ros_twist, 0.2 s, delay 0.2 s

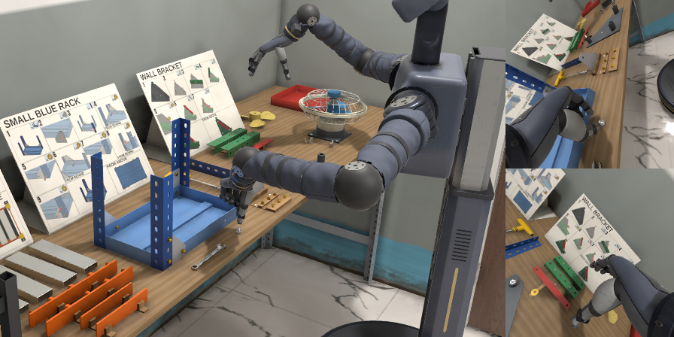R 507 -319 1060, 0 0 -100, 100 0 0, 96, tips 15 -12 123, 21 106 124, 4 106 125, -13 107 122, -28 104 102. L 453 266 851, 8 -2 -100, -35 94 -4, 8, tips 15 -30 125, 16 -64 126, 7 -43 74, -10 -40 66, -21 -40 59. Base. Camera 123 1770 1638, 18 -90 -39, -97 -22 5

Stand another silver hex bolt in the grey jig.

right_twist: {linear: {x: 0.000, y: 0.000, z: 0.000}, angular: {x: 0.00, y: 0.00, z: 0.00}}
right_gripper: {position: 0.096}
right_thumb: {thumb_x: 0.000, thumb_y: 0.000, thumb_z: 0.000}
right_index: {index_x: 0.000, index_y: 0.000, index_z: 0.000}
right_middle: {middle_x: 0.000, middle_y: 0.000, middle_z: 0.000}
right_ring: {ring_x: 0.000, ring_y: 0.000, ring_z: 0.000}
right_little: {little_x: 0.000, little_y: 0.000, little_z: 0.000}
left_twist: {linear: {x: -0.004, y: 0.002, z: -0.054}, angular: {x: 0.03, y: -0.03, z: 0.00}}
left_gripper: {position: 0.009}
left_thumb: {thumb_x: 0.000, thumb_y: 0.000, thumb_z: 0.000}
left_index: {index_x: 0.000, index_y: 0.000, index_z: 0.000}
left_middle: {middle_x: 0.000, middle_y: 0.000, middle_z: 0.000}
left_ring: {ring_x: 0.000, ring_y: 0.000, ring_z: 0.000}
left_little: {little_x: 0.000, little_y: 0.000, little_z: 0.000}
cmd_vel: {linear: {x: 0.000, y: 0.000}, angular: {z: 0.00}}
